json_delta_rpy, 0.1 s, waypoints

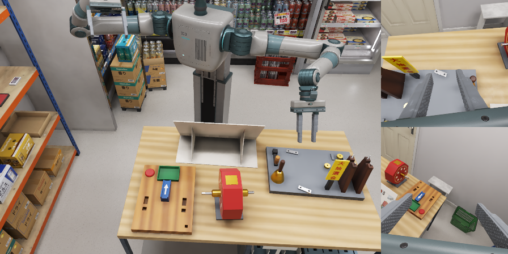R 510 -196 611, 65 56 -51, 72 -66 20, 128. L 396 682 278, 51 29 -81, 50 -86 0, 47. Base. Camera 1337 666 1216, -60 -35 -72, -48 88 -3

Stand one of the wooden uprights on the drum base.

{"right": {"position": {"x": 0.0, "y": -0.9, "z": -0.3}, "rotation": {"roll": 0.1, "pitch": -0.1, "yaw": 0.0}}, "left": {"position": {"x": -28.1, "y": 53.7, "z": -9.5}, "rotation": {"roll": 0.9, "pitch": -1.4, "yaw": -1.5}}, "base": {"forward": 0.0, "left": 0.1, "turn_left": 0.0}}
